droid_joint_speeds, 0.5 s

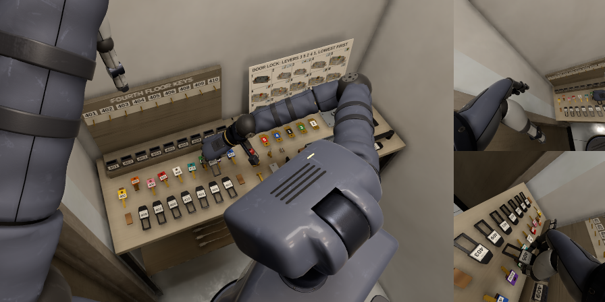R joints 78 65 -108 112 64 -27 -15, 491 -230 94, 27 -13 -95, 38 92 -1, 15, tips 15 27 124, 15 69 125, 6 44 64, -10 41 57, -22 40 52. L joints 155 12 -92 59 112 -108 50, 413 49 762, 0 0 -100, -100 0 0, 96, tips 15 12 123, 21 -106 124, 4 -106 125, -13 -107 122, -28 -104 102. Torso joints 816. Base. Camera 53 176 1061, 37 -40 -84, -73 -69 1

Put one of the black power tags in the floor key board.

[-0.45, -0.34, 0.51, 0.04, -1.63, -0.49, 0.80, 1.00, 0.000, 0.000, 0.000, 0.000, 0.000, 0.000, 0.000, 0.002, -0.001, -0.002, 0.005, -0.003, -0.001, 0.003, -0.002, 0.00, 0.00, 0.00, 0.00, 0.00, 0.00, 0.00, 0.00, 0.000, 0.000, 0.000, 0.000, 0.000, 0.000, 0.000, 0.000, 0.000, 0.000, 0.000, 0.000, 0.000, 0.000, 0.000, 0.000, 0.000, 0.000, 0.000]
